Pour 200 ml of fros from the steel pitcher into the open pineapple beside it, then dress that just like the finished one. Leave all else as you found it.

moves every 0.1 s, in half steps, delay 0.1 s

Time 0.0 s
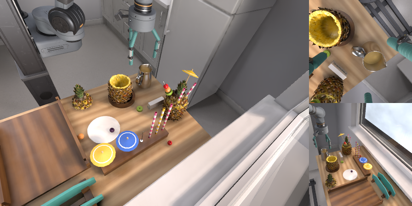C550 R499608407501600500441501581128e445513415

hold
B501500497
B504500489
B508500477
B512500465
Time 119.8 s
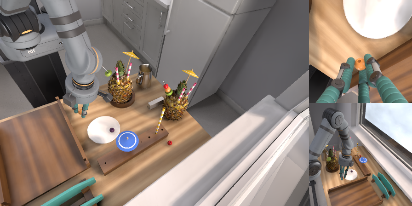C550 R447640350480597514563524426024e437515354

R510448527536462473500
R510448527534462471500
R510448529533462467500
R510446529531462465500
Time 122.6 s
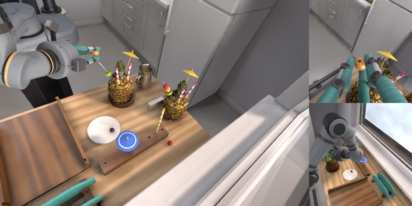C550 R457595383533539586553417518024e414515341

R494520497492504503500
R500520498496502502500
R506518500
R508514499498502500500
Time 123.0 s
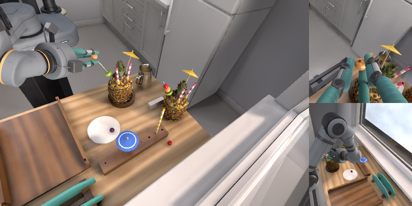C550 R456600383535544583554419520024e413515341

R508514499
R508514501
R512516499
R514518499
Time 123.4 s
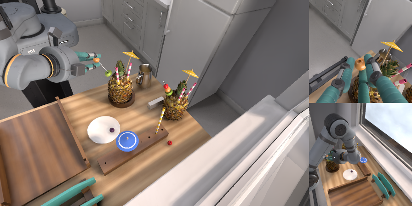C550 R458603383536545582554419520024e416517339

R512520501
R512522501500500500500
R514522501
R514522499
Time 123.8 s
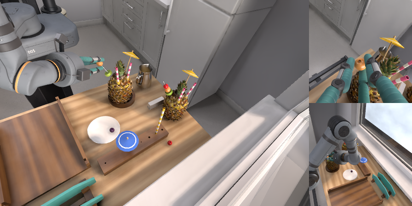C550 R461608383536544582554419520024e421521337

R512516499
R508510499
hold
R500502500
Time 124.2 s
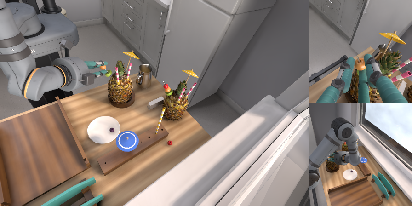C550 R463611382536544582554419520024e423522336

hold
hold
R500500500500500500510
R500500500500500500508
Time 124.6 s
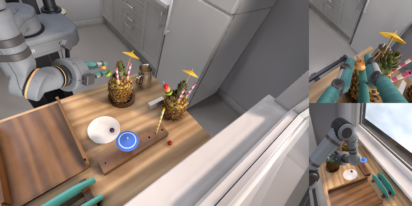C550 R463611382536545582554419520024e423523336

hold
hold
hold
hold
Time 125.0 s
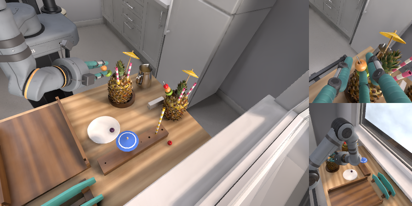C550 R463611382536545582554419520032e423523336

R498498496
R497494492
R493490485
R490488477
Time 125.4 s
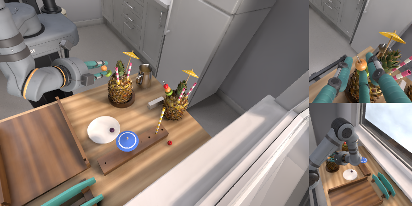C550 R463610382536545582554419520032e422522336

R489484469
R491480463498500500500
R503478460492500503500
R520476456485500507500
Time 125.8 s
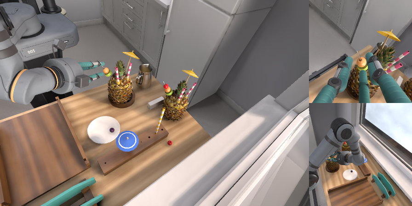C550 R461606374536546581555419522032e417519336

R542474454475498512500
R558474453467498515500
R565486461461500515500
R562500473459500517500
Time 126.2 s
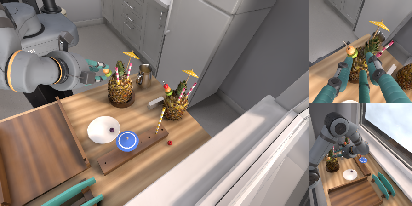C550 R470601364530565570562431538032e419513345

R547516490465500515500e526486544
R534528503471502512500e521490536
R517528507479502508500
R507522509486500503500
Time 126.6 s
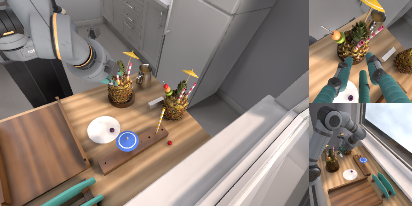C550 R480604362522583552568449552032e424510353

R502512506
R500504502498500500500
hold
R500500500
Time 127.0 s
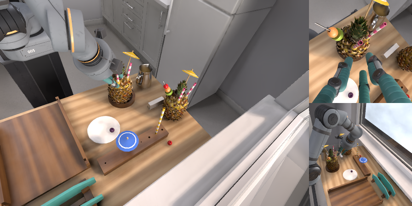C550 R480607363521585548569452554032e425510355

hold
B501505496
B503514488
B504525479
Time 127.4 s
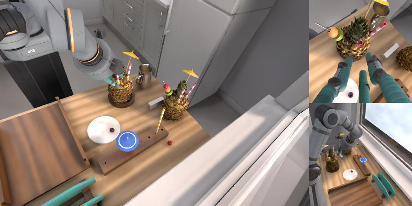C550 R480606363522585548569452554032e426510355

B505535470
B507543463
B506551457
B505558452
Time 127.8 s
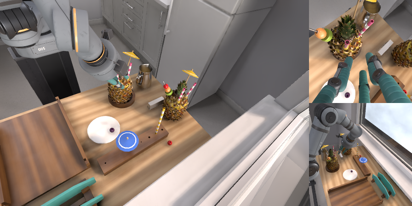C550 R487607362526585546574452547032e432510360

B504563447
B501566445
B498567444
B495566445
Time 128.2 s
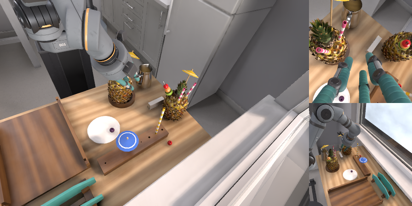C550 R497607363533585541581452534032e443510370

B493564446
B491559450
B489553454
B489545460
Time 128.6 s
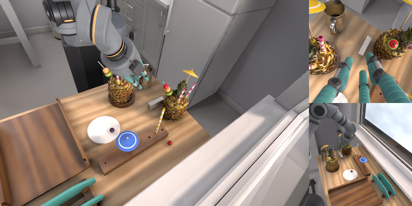C550 R505607366539585535585452521032e451510382

B490537467
B492528475
B494519483
B497509492
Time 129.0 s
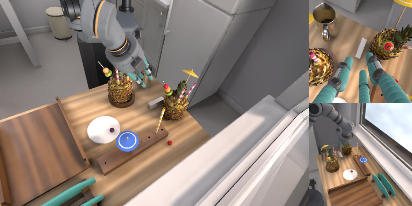C550 R508607368542585531587452513032e455510389

hold
hold
hold
hold
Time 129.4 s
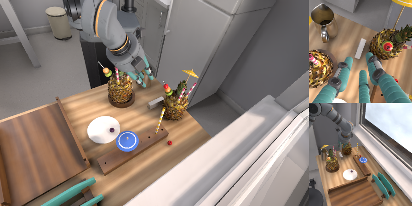C550 R507607368543585531587452512032e455510389

R504490498498498500500
R505480494496494500500
R514472481490490503500
R527468468486484503500
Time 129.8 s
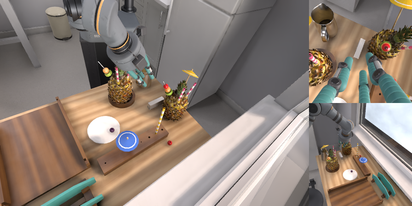C550 R508604367541586530587453516032e456509390

R542472452484480505500
R553482439482476505500
R564492427480474506500
R570500420480474506500
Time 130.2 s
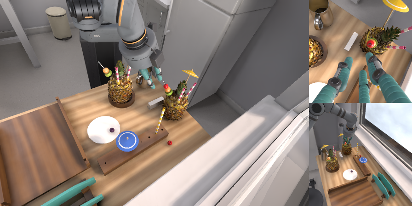C550 R516598358535590526585458533032e464512387

R572502418481474508500
R570504420481474508500
R566514424483474507500
R557526433483474507500
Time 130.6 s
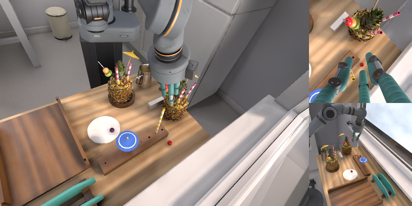C550 R533598339523595519577470556032e487531373

R542546448483474507500
R529566463483472507500
R516588477485472509500
R509602483485470509500e524526504
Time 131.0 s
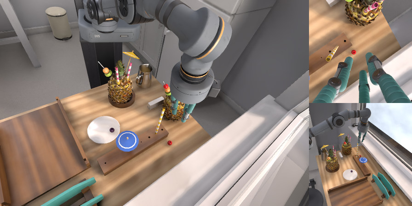C550 R541610329514598511565482574032e499546370

R505606488487472509500
R503602494487472509500
R502594496489474509500
R500580496491478509500
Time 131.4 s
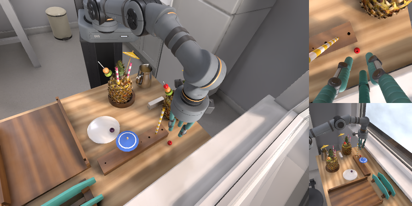C550 R542632327505600504549494587032e503552370

R500558498493486507500
R500536500494492504500
R500514498
R500504498500498500500
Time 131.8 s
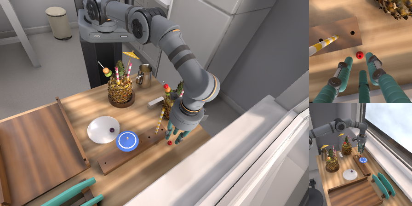C550 R542643327500600500541500591032e506556371

hold
hold
R500506502
R500514500
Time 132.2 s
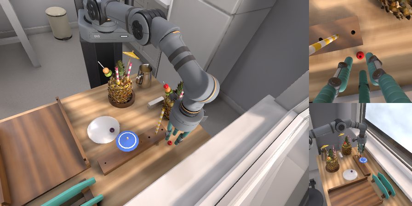C550 R542643327500600500540500592032e506557371

R500524500
R500532500
R500538500
R500536500
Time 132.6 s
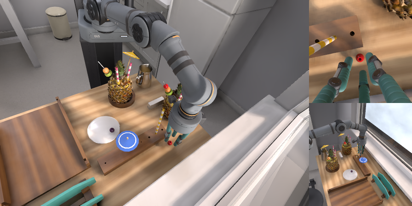C550 R542648327500600500540500592032e506559370

R500530500498500498500
R500522500
R500512498
R500508498
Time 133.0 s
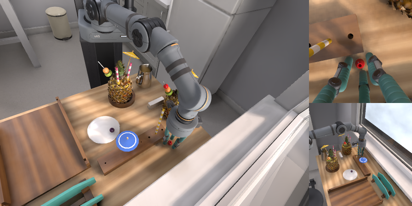C550 R542655327500600500540500592032e506563370

hold
hold
hold
R500500500500500500487
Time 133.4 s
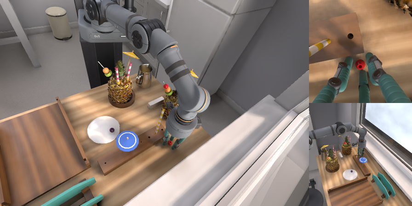C550 R542656327501600500540500592032e506563370

hold
hold
hold
hold
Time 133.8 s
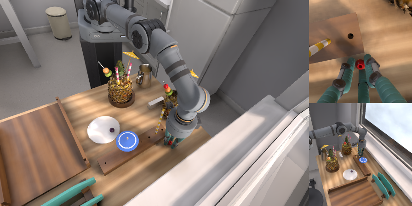C550 R542656327501600500540500592019e506563370

hold
R500496500
R500490500
R500482500
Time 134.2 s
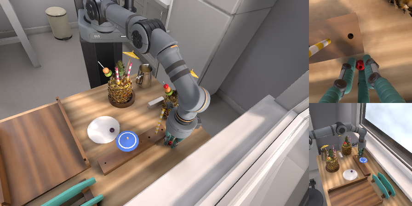C550 R542655326501600500540500592019e506563370

R500474502
R500472500
R500478500
R500486500
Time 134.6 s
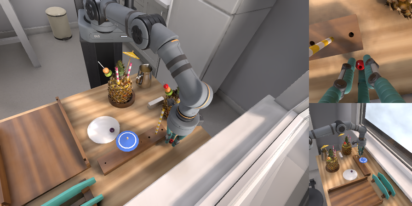C550 R542650327501600499540500592019e505559370

hold
hold
hold
R500488500
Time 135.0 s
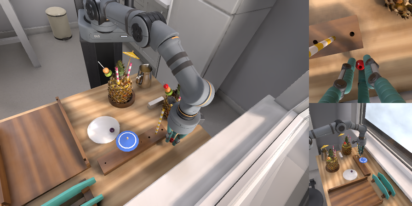C550 R542649327500600500540500592019e505559371

R500470500500500498500
R498444502500500494500
R496422502501500492500
R492402505501500490500
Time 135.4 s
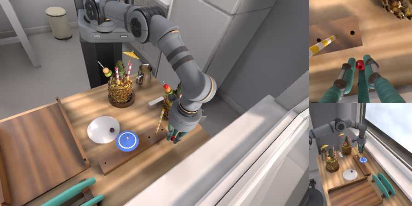C550 R542640327503600499540499592019e502550371

R489392509501500488500e455428512
R483386511501500488500
R479384514501500488500
R479388516503500488500
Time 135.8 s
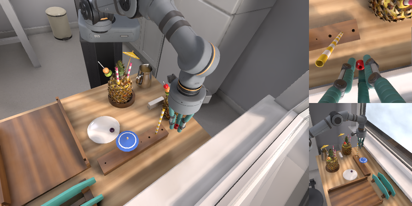C550 R539616328512599499540496592019e492533375

R479392518503500488500
R466406521501500488500
R452426532501500488500
R433456542501500488500
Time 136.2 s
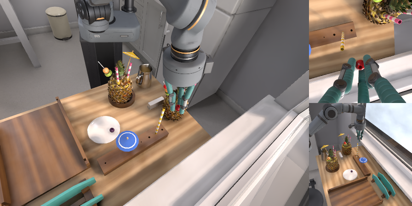C550 R533595333522598499539492592019e479520382

R420482551503500488500
R409500560503500488500
R403508562503500488500
R401510564501500488500
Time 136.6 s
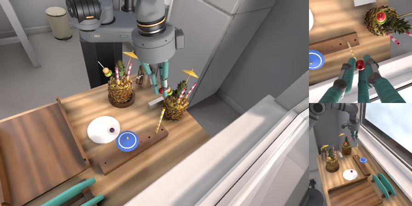C550 R515591344532595499539488592019e457508395

R401510564501500488500
R401510564503500488500
R401512564503498490500
R403512562503498490500
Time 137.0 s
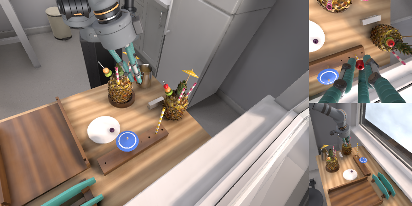C550 R496593356540592498538485591019e441503406

R403512562503500488500
R401510564503500488500
R403510564503498488500
R412510557503498490500
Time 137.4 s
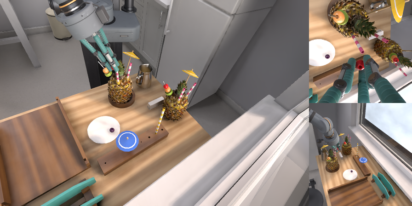C550 R472596372549587498536481591019e421500422

R426508548503498492500
R447506534503500494500
R468504521
R487504509502498500500
